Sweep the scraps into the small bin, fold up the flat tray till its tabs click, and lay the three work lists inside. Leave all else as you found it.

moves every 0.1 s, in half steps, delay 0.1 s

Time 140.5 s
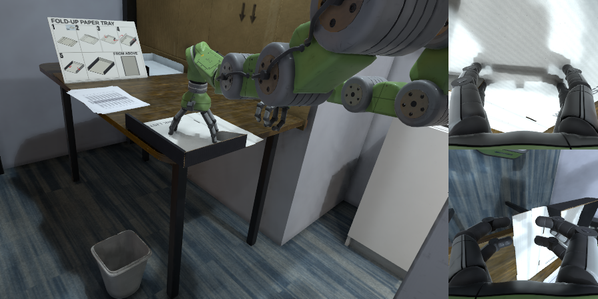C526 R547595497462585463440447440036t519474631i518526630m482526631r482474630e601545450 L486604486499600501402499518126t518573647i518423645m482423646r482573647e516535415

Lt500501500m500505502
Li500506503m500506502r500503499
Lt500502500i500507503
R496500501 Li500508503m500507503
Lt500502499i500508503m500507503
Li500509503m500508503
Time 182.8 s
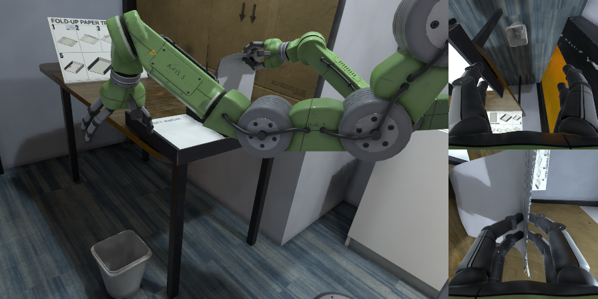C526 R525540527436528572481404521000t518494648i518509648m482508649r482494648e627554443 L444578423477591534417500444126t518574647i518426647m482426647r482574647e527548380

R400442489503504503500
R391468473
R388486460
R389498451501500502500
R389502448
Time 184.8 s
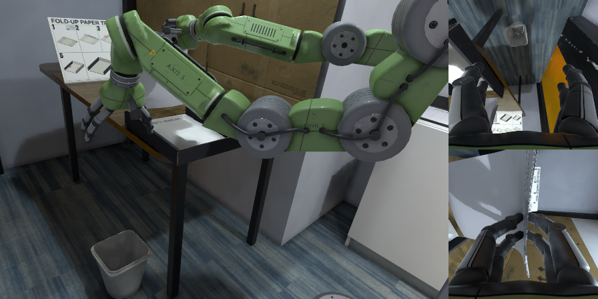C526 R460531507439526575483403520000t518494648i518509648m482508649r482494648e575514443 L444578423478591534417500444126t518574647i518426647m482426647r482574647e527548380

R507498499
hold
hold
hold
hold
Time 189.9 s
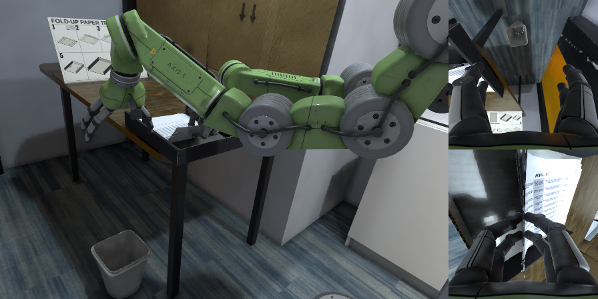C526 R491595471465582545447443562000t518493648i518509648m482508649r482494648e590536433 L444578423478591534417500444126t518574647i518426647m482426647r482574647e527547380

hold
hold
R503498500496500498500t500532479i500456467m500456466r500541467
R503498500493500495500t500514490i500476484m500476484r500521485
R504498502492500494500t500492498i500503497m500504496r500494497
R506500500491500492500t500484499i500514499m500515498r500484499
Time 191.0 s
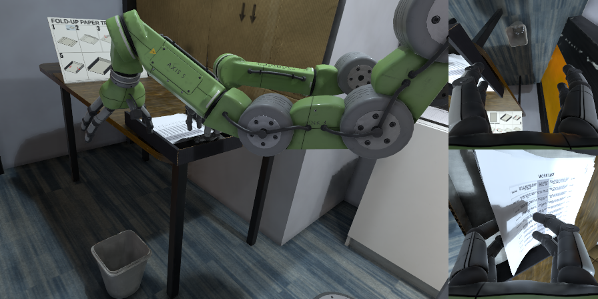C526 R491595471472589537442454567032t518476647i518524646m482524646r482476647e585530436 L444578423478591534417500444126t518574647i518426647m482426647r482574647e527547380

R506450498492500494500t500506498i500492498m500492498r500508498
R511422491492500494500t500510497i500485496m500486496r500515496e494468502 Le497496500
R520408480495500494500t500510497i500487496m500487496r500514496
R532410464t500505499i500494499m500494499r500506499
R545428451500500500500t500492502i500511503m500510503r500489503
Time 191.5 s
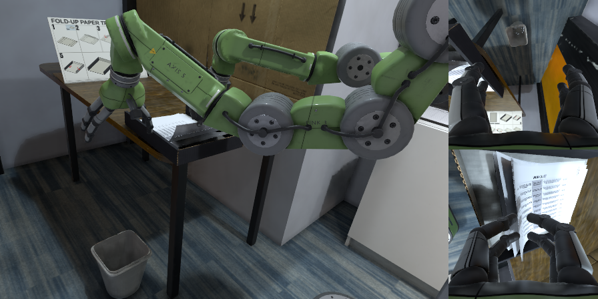C526 R494578468476592531440461570008t518486644i518510643m482511643r482490643e586524436 L444578423478591534417500444126t518574647i518426647m482426647r482574647e528547380

R558464436505500503500t500490503m500512504
R565498428511500506500
R560514435511502506500
R545512451507502505500
R526508472m500501500
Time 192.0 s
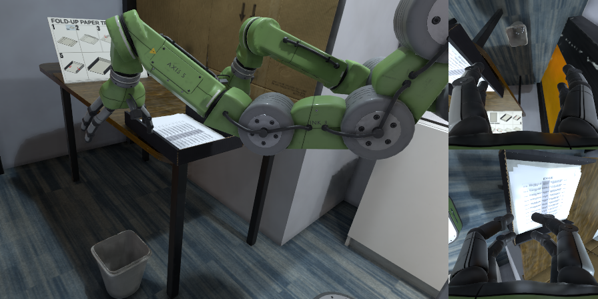C526 R507572453472589536442454567029t518477647i518522646m482522647r482478646e600532428 L444577423478591534417501444126t518574647i518426647m482426647r482574647e527547380

hold
hold
hold
hold
hold
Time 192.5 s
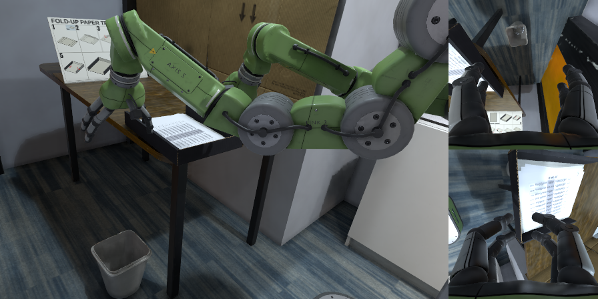C526 R509573450472588537442453567029t518477647i518522646m482523647r482478646e603533426 L444578423478591534417500444126t518574647i518426647m482426647r482574647e527547380

hold
R504500499
hold
hold
hold
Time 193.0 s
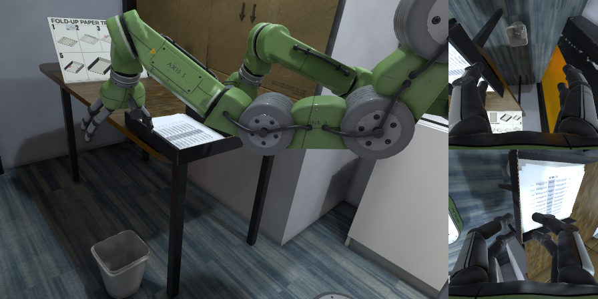C526 R510574450472588537442453567029t518477647i518522646m482523647r482478646e603534426 L444578423478591534417500444126t518574647i518426647m482426647r482574647e528547380

R506512495t500495500i500506500m500506500r500494500e506498498 Le503490497
R511530488t500489500i500512500m500511500r500488500
R515550481500498503500t500484500i500516500m500516500r500484500
R519568476t500485500i500516500m500515500r500485500
R517582477t500491500
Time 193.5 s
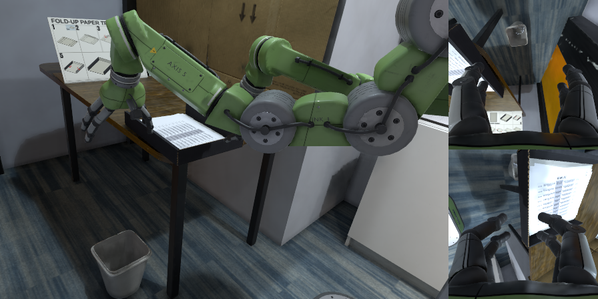C526 R512582447471588537442453567055t518463647i518535646m482535647r482465646e606536425 L444578423478591534417501444126t518574647i518426647m482426647r482574647e528545379

R514592483498500501500
R506584495i500502500
R498566504
R489536515
R483514526
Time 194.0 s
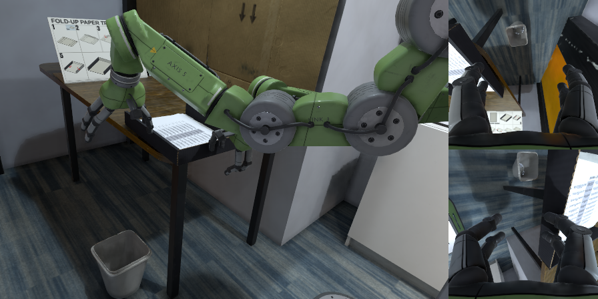C526 R513603445471588536442453567069t518457647i518543646m482542647r482458646e609544424 L444578423478591534417500444126t518574647i518426647m482426647r482574647e528545379

R478500530
R475498532
R472498535
R472498535
R477494531
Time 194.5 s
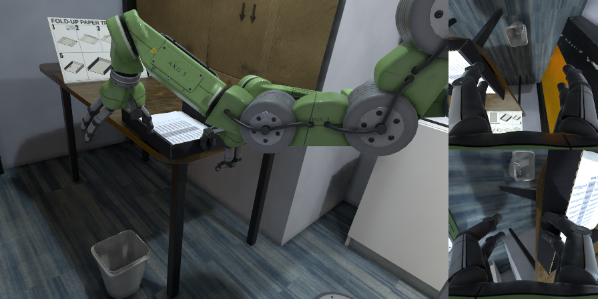C526 R505604453470588536443453567069t518457647i518542646m482542647r482458646e602542427 L444578423478591534417500444126t518574647i518426647m482426647r482574647e528545379

R486488520
R511474491
R534454465
R538430459501498502500
R529412467503500503500
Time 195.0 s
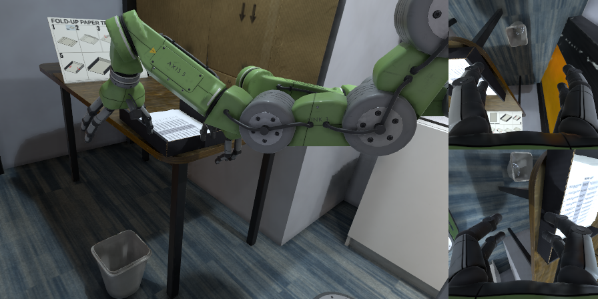C526 R506597452470588536443453567069t518457647i518543646m482542647r482458646e602540428 L444578423478591534417500444126t518574647i518426647m482426647r482574647e528545379

R523410475503500503500
R519420479
R515438484503502500500
R511456488
R508476493
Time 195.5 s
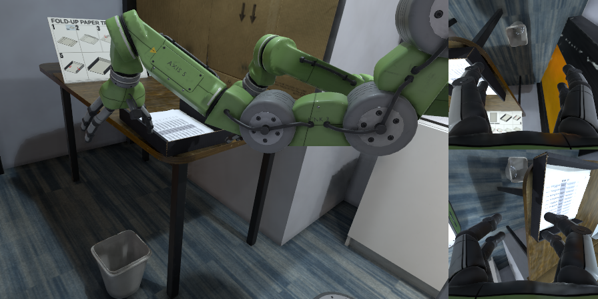C526 R511577447467587538444450566069t518457647i518543646m482542647r482458646e608536425 L444578423478591534417500444126t518574647i518426647m482426647r482574647e528545379

hold
R503498500
hold
hold
hold
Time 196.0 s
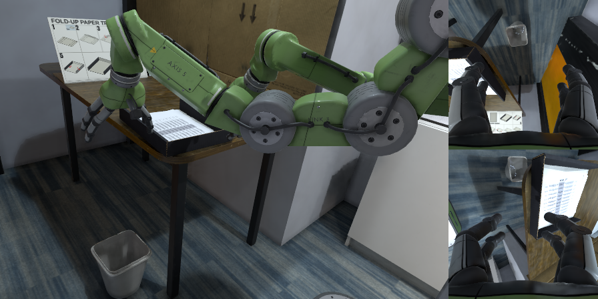C526 R511575446468587538444450566069t518457647i518543646m482542647r482458646e608535424 L444578423478591534417500444126t518574647i518426647m482426647r482574647e528545379

hold
hold
hold
hold
hold
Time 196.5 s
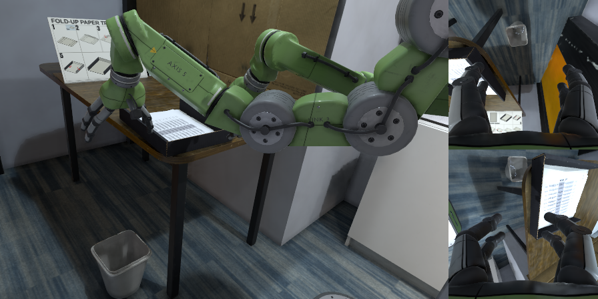C526 R511575446468587538444450566069t518457647i518543646m482542647r482458646e608535424 L444578423478591534417500444126t518574647i518426647m482426647r482574647e528545379

done
